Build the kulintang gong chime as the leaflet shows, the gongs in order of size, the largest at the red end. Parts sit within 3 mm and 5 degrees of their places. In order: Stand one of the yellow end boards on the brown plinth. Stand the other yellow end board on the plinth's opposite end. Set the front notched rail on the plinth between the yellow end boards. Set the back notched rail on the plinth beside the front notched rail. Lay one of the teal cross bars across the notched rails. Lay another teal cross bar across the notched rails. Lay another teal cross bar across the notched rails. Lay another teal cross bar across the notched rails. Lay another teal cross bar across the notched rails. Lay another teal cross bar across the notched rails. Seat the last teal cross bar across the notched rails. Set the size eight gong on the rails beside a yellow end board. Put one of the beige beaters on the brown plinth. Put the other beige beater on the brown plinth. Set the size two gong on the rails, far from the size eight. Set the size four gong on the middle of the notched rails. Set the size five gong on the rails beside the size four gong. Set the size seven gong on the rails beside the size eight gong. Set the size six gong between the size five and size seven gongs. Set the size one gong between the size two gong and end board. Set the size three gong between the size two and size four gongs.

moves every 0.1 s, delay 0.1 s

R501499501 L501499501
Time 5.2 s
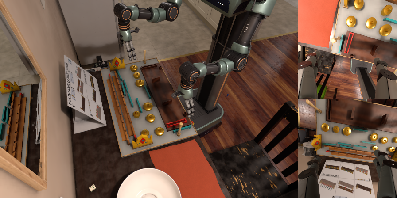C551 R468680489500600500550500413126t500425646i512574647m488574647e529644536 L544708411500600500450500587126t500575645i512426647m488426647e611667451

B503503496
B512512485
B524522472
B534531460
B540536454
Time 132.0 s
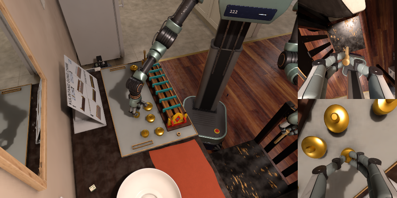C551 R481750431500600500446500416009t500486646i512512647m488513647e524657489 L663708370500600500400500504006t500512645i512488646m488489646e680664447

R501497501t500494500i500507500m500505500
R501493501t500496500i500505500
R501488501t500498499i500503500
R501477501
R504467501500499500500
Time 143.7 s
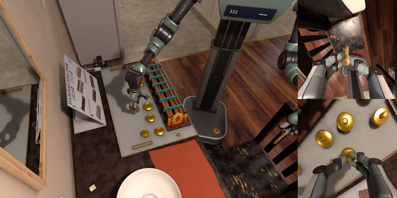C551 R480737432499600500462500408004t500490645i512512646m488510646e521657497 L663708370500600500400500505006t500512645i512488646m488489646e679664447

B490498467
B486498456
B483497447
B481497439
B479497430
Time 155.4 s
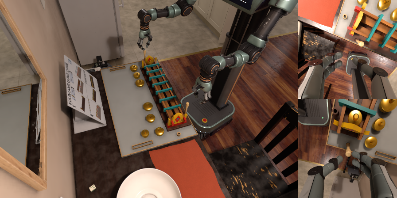C551 R493722557500600501421500439022t500480646i512518647m488519646e563667595 L569708422501600499439501579024t500521645i512480647m488480646e633666465

hold
hold
R502499499
hold
R501499500
hold
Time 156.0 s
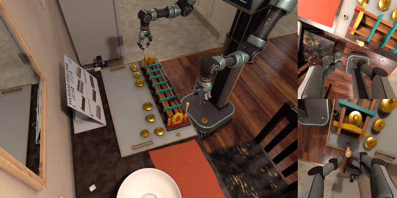C551 R493722556499600501421500439022t500480646i512518647m488519646e563667595 L569708422501600499439501579024t500521645i512480647m488480646e633666465

hold
R500504501499500500500
R500510501
R500515501
R501516501t500505500i500495500m500496500
R501515501m500495500
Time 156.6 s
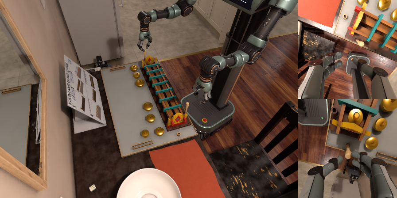C551 R493726557500600500421500439022t500480646i512518647m488519646e563667595 L569708422501600499439501579024t500521645i512480647m488480646e633666465

R501511500500500500500t500505500i500494500
R501505500t500506500i500494500m500495500
Rt500505500i500494500m500495500
Rt500501500i500499500m500499500
Rt500506497i500495498m500496498
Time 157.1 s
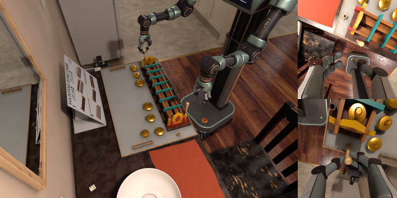C551 R493731557500600500421500439010t500486646i512512648m488514647e563667594 L569708422501600499439501579024t500521645i512480647m488480646e633666465

Rt500512494i500491496m500492496
Rt500516492i500488494m500489495
R501498500t500514493i500489495m500489495
R501492500t500514494m500488496
R502485500
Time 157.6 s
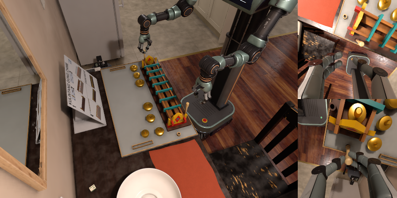C551 R493731557500600500421500439007t500488645i512510646m488513646e564667594 L569708422501600499439501579024t500521645i512480647m488480646e633666465

R505472501
R511461501
R527456498
R543462492499500500500
R550476483
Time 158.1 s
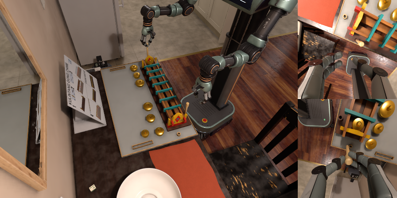C551 R500714556499600500421499439006t500488645i512510646m488513646e566668598 L568708422501600499439501579024t500521645i512480647m488480646e633666465

R549489472
R540499463500500500500
R529506459
R518515466
R510522477
